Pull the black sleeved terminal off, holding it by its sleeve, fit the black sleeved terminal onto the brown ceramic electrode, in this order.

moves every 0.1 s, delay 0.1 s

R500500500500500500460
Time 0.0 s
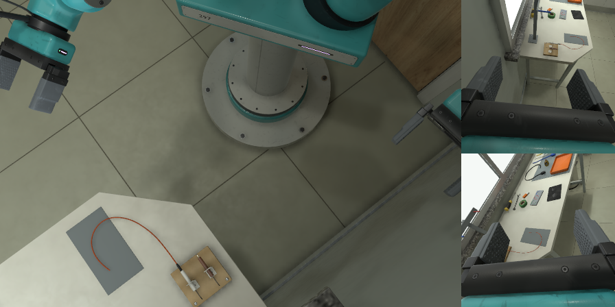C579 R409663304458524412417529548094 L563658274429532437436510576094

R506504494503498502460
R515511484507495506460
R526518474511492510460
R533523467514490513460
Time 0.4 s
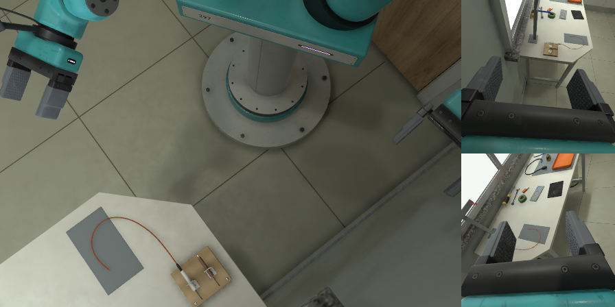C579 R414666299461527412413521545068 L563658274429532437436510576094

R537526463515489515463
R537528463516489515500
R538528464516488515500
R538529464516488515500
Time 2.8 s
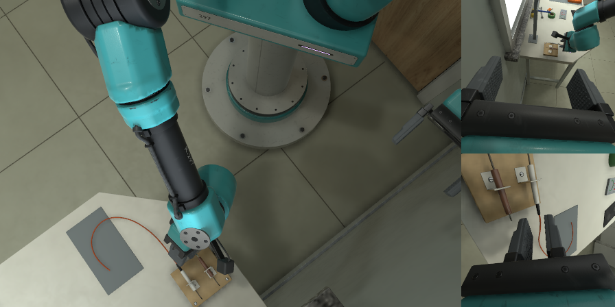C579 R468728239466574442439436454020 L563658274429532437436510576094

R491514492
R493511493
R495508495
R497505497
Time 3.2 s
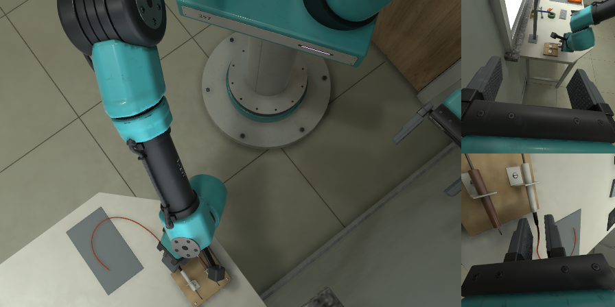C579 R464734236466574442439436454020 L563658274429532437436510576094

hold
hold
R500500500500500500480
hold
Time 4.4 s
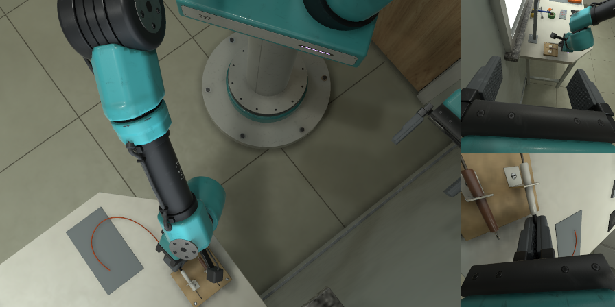C579 R463734235466574442439436454004 L563658274429532437436510576094

R495499506
R495499508
R499499510
R506500512
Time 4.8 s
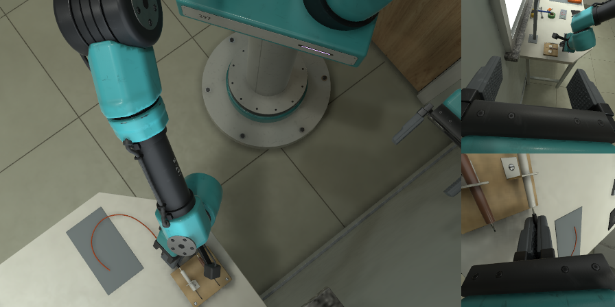C579 R462734237466574442439436454004 L563658274429532437436510576094

R514500515
R520500516
R518500512
R511500505
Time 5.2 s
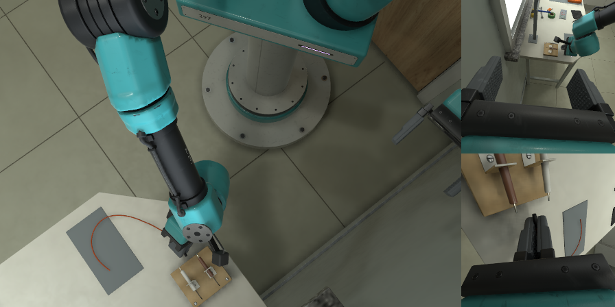C579 R467734243466574442439436454004 L563658274429532437436510576094

R506500500
hold
R501500499
hold
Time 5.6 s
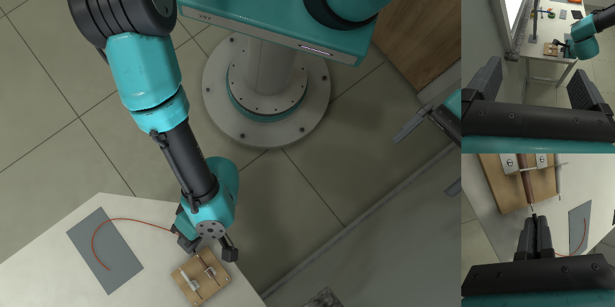C579 R470734244466574442439436454004 L563658274429532437436510576094

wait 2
R501500499
hold
R501500498
R501500498
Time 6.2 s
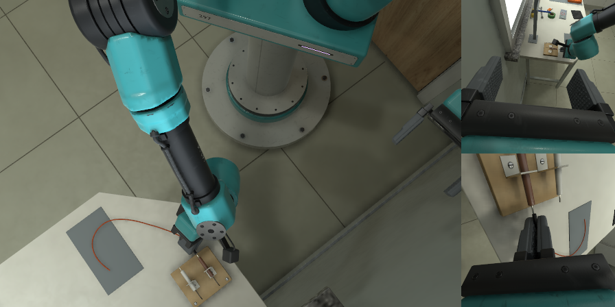C579 R471734244466574442439436454004 L563658274429532437436510576094

R502501498
hold
R501499498
hold
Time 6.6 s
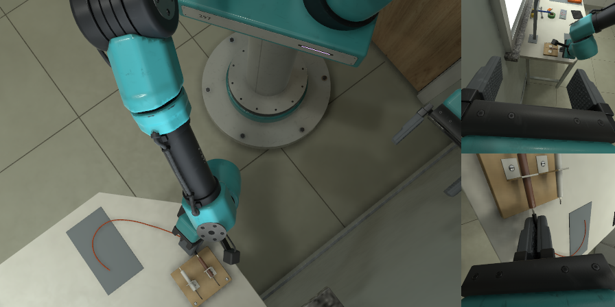C579 R471734243466574443438436454004 L563658274429532437436510576094

hold
R502500497
R503500495
R504499494
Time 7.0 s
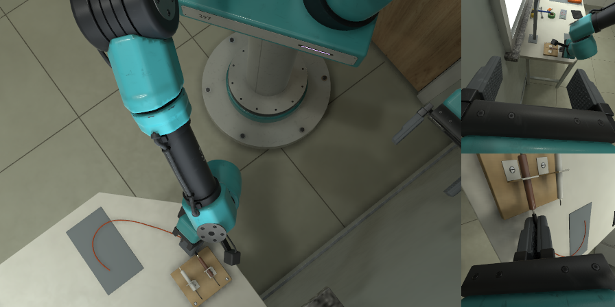C579 R472734243466574443439436454004 L563658274429532437436510576094

R505500494
R504500494
R502499496499499500500
hold
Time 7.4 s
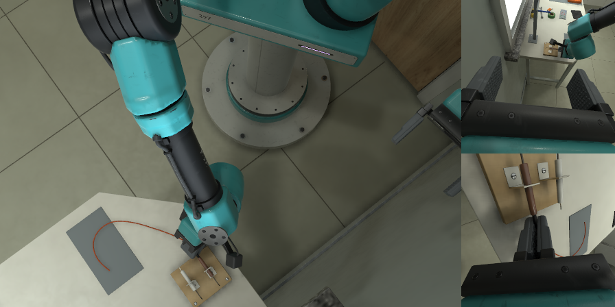C579 R472734242465574443439436454004 L563658274429532437436510576094

hold
R501499499
R500499500
R500499501
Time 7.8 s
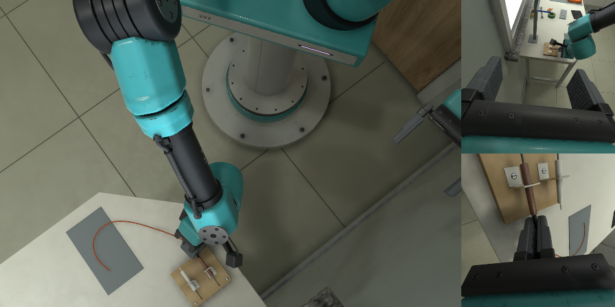C579 R472734242466574442439436454004 L563658274429532437436510576094

hold
hold
L500500500
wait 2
R500499501500500500514
hold
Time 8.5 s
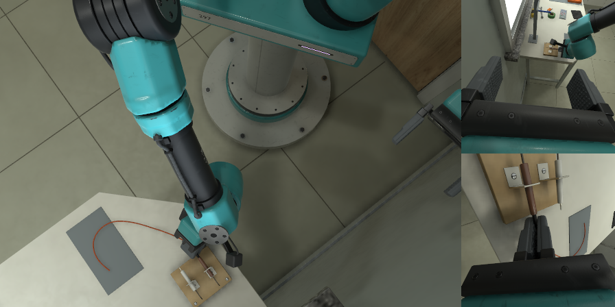C579 R472734242466574442439436454004 L563658274429532437436510576094

hold
hold
R501498501500500500510 L500500500
R504494503
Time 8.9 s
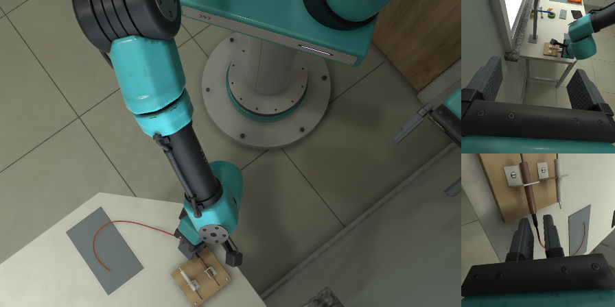C579 R472734242466574442439436454022 L563658274429532437436510576094

R508487507
R511480513
R512475518
R512473521
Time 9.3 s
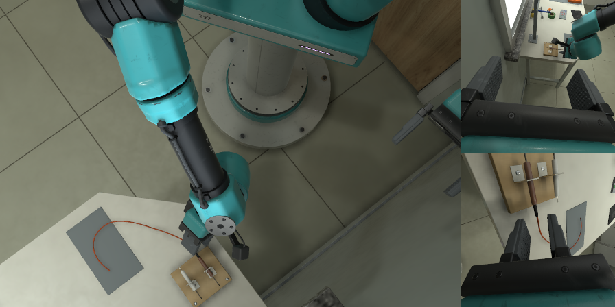C579 R476728246466574442439436454028 L563658274429532437436510576094

R510476519
R507483514
R503491509
R501497504
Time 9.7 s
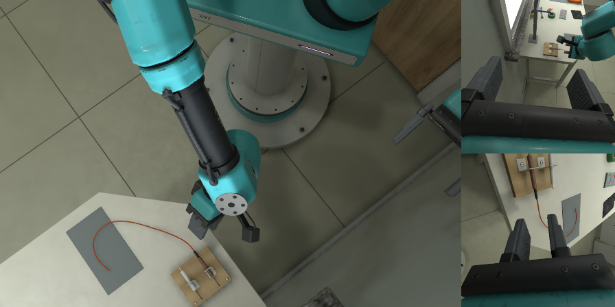C579 R480718254466574442439436454028 L563658274429532437436510576094

hold
hold
hold
hold
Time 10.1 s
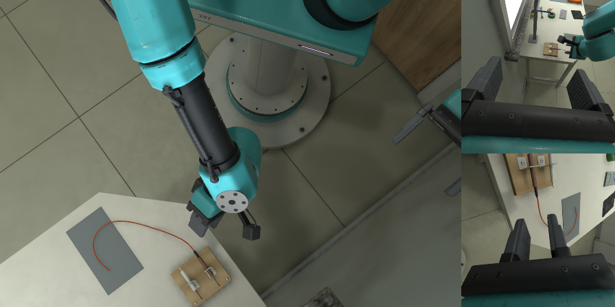C579 R480718254466574442439436454028 L563658274429532437436510576094

hold
hold
hold
hold
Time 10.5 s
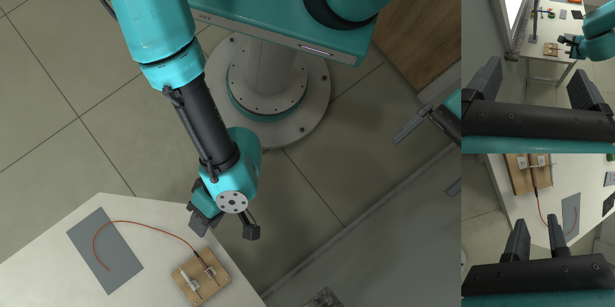C579 R480718254466574442439436454028 L563658274429532437436510576094

done
